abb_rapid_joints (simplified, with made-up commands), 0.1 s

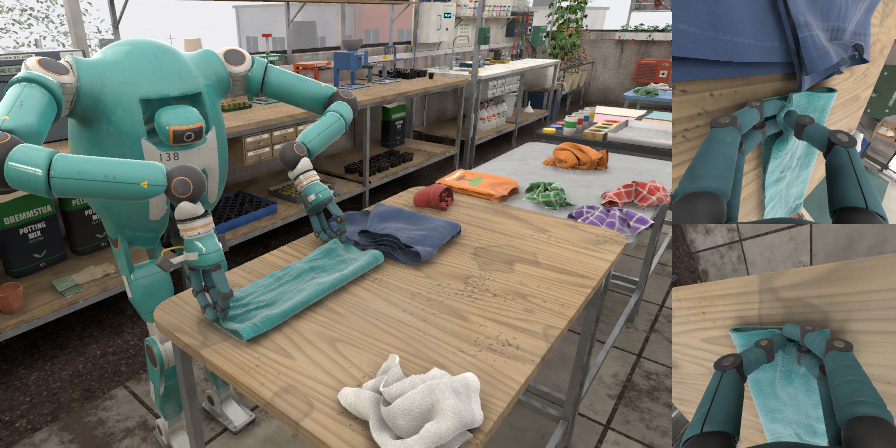R joints 70 49 -67 88 64 -73 -125, 559 -190 833, 26 0 -96, -96 0 -26, 0, tips 0 -7 144, 12 7 146, -12 4 146. L joints 61 56 -75 118 -157 73 90, 498 181 830, 64 2 -77, 76 5 64, 0, tips 0 8 143, 12 -10 145, -12 -8 145. Torso joints 481. Base. Camera 1230 -560 1317, -65 65 -39, 71 70 -1
T_ROB_R: MoveAbsJ [70.3,49.1,-67.4,87.8,64.1,-72.7,-124.8], v10, fine, tool0;
T_ROB_R: g_MoveTo 0.0;
T_ROB_R: Set_thumb [0.0,-7.0,144.5];
T_ROB_R: Set_index [11.5,6.8,146.2];
T_ROB_R: Set_middle [-11.5,3.7,146.2];
T_ROB_L: MoveAbsJ [60.7,56.2,-74.7,117.9,-156.7,73.1,89.7], v10, fine, tool0;
T_ROB_L: g_MoveTo 0.0;
T_ROB_L: Set_thumb [0.0,7.5,143.1];
T_ROB_L: Set_index [11.5,-10.0,145.4];
T_ROB_L: Set_middle [-11.5,-8.5,145.0];
Set_torso [481.0];
Set_base [0.0,0.0,0.0];

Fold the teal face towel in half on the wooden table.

T_ROB_R: MoveAbsJ [70.4,49.0,-67.3,87.3,64.7,-72.9,-125.3], v20, fine, tool0;
T_ROB_R: Set_thumb [0.0,-10.0,145.4];
T_ROB_R: Set_index [11.5,8.8,146.2];
T_ROB_R: Set_middle [-11.5,8.7,146.2];
T_ROB_L: MoveAbsJ [61.1,56.2,-74.6,117.5,-155.1,73.1,89.0], v20, fine, tool0;
T_ROB_L: Set_thumb [0.0,-7.5,135.1];
T_ROB_L: Set_index [11.5,4.0,139.4];
T_ROB_L: Set_middle [-11.5,3.5,140.0];
Set_base [0.2,0.1,0.0];
